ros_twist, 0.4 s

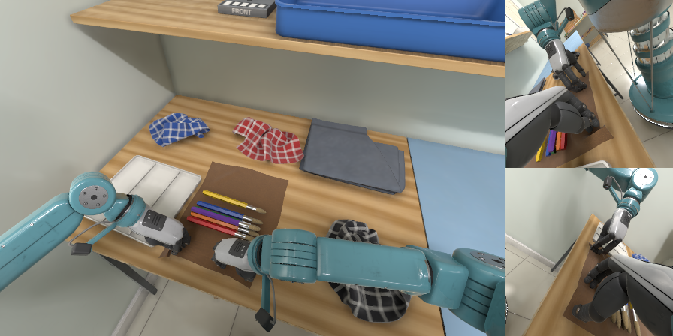R 315 74 795, 1 0 -100, 37 93 0, 45, tips 15 17 124, 22 77 125, 4 76 125. L 340 225 794, 1 1 -100, -6 100 1, 0, tips 14 -56 121, 22 -47 124, 4 -49 125. Base. Head 9 49. Camera 159 12 1323, 65 10 -75, 15 -99 0

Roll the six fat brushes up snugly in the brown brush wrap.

right_twist: {linear: {x: 0.001, y: 0.002, z: -0.001}, angular: {x: 0.00, y: 0.00, z: 0.00}}
right_gripper: {position: 0.008}
right_thumb: {thumb_x: 0.003, thumb_y: 0.056, thumb_z: -0.014}
right_index: {index_x: -0.002, index_y: -0.036, index_z: -0.007}
right_middle: {middle_x: 0.000, middle_y: -0.020, middle_z: -0.006}
left_twist: {linear: {x: 0.000, y: 0.000, z: 0.000}, angular: {x: 0.00, y: 0.00, z: 0.00}}
left_gripper: {position: 0.000}
left_thumb: {thumb_x: 0.000, thumb_y: 0.000, thumb_z: 0.000}
left_index: {index_x: 0.000, index_y: 0.000, index_z: 0.000}
left_middle: {middle_x: 0.000, middle_y: 0.000, middle_z: 0.000}
cmd_vel: {linear: {x: 0.000, y: 0.000}, angular: {z: 0.000}}
head: {pan: 0.00, tilt: 0.00}
